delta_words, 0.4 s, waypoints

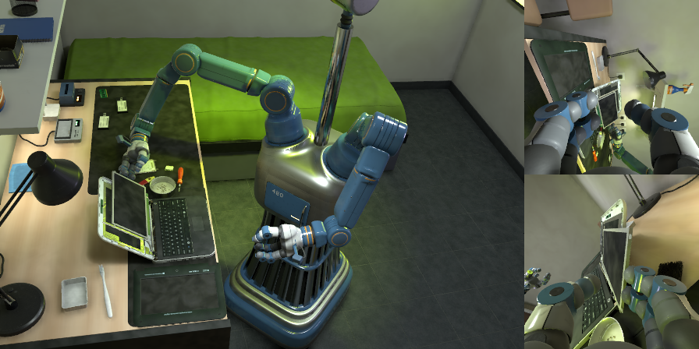R -333 1218 1340, 2 16 -99, -66 74 11, 26, tips 0 -25 116, 15 23 117, -15 24 117. L 101 1123 957, -97 20 -14, -20 -98 -1, 30, tips 0 27 116, 15 -26 117, -16 -25 117. Camera 1324, 6 67 74, 100 -9 0

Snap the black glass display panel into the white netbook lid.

R right 10 up 5 near 25 tipaway 0t500500499i500500500m500500500 L right 0 tipaway 0 open 1t500500500i500500500m500500500
